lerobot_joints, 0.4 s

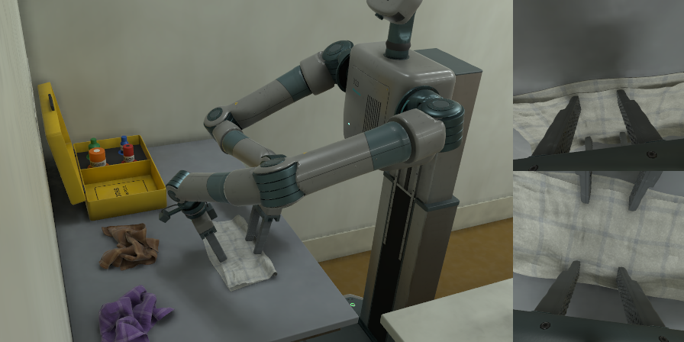R joints 58 22 -92 124 -135 97 100, 433 -33 16, 20 0 -98, 0 -100 0, 56. L joints 80 4 -111 68 -70 77 -120, 545 -34 18, -39 0 -92, 0 -100 0, 56. Torso joints 764. Base. Camera 973 1223 1045, -34 -80 -49, -93 37 4
{"right_j1.pos": 57.6, "right_j2.pos": 21.8, "right_j3.pos": -92.0, "right_j4.pos": 124.0, "right_j5.pos": -134.7, "right_j6.pos": 97.4, "right_j7.pos": 99.9, "right_grip.pos": 44, "left_j1.pos": 80.2, "left_j2.pos": 3.7, "left_j3.pos": -111.1, "left_j4.pos": 68.3, "left_j5.pos": -69.9, "left_j6.pos": 76.7, "left_j7.pos": -120.5, "left_grip.pos": 44, "t1.pos": 763.6, "forward.pos": 0.0, "left.pos": 0.0, "turn_left.pos": 0.0}

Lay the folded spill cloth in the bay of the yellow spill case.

{"right_j1.pos": 57.5, "right_j2.pos": 21.9, "right_j3.pos": -92.0, "right_j4.pos": 123.9, "right_j5.pos": -134.8, "right_j6.pos": 97.1, "right_j7.pos": 99.8, "right_grip.pos": 40, "left_j1.pos": 79.9, "left_j2.pos": 3.5, "left_j3.pos": -111.1, "left_j4.pos": 67.8, "left_j5.pos": -69.9, "left_j6.pos": 76.8, "left_j7.pos": -120.8, "left_grip.pos": 41, "t1.pos": 763.0, "forward.pos": 0.0, "left.pos": 0.0, "turn_left.pos": 0.0}
